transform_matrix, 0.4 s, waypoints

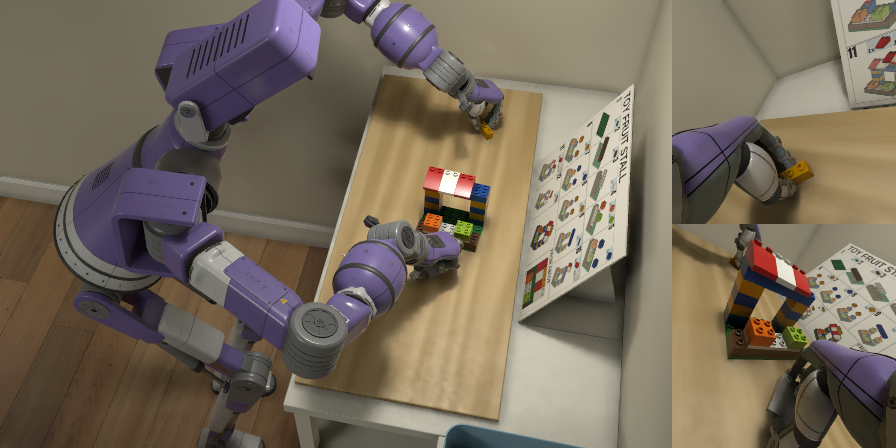R 526 -30 15, 4 3 -100, 82 58 5, 33, tips 15 13 110, 15 80 111, 6 44 74, -10 40 66. L 617 363 33, 0 0 -100, -83 -55 0, 10, tips 15 -34 124, 25 -58 126, 6 -60 125, -10 -43 55. Base. Camera 507 -1076 1498, -10 61 -79, 99 10 -5
right matrix: -0.577 0.815 0.045 0.526 0.817 0.577 0.029 -0.030 -0.002 0.053 -0.999 0.015; gripper: 0.033; thumb: 0.015 0.013 0.110; index: 0.015 0.080 0.111; middle: 0.006 0.044 0.074; ring: -0.010 0.040 0.066
left matrix: 0.554 -0.833 -0.002 0.617 -0.833 -0.554 0.000 0.363 -0.001 0.002 -1.000 0.033; gripper: 0.010; thumb: 0.015 -0.034 0.124; index: 0.025 -0.058 0.126; middle: 0.006 -0.060 0.125; ring: -0.010 -0.043 0.055
base: 0.000 0.000 0.000

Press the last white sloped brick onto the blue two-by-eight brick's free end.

right matrix: -0.577 0.815 0.048 0.528 0.817 0.576 0.032 -0.029 -0.002 0.058 -0.998 0.011; gripper: 0.012; thumb: 0.017 0.028 0.104; index: 0.018 0.067 0.105; middle: 0.007 0.044 0.070; ring: -0.010 0.040 0.063
left matrix: 0.554 -0.833 -0.003 0.618 -0.833 -0.554 -0.001 0.363 -0.001 0.003 -1.000 0.033; gripper: 0.000; thumb: 0.020 -0.062 0.112; index: 0.021 -0.041 0.119; middle: 0.005 -0.048 0.119; ring: -0.010 -0.042 0.056
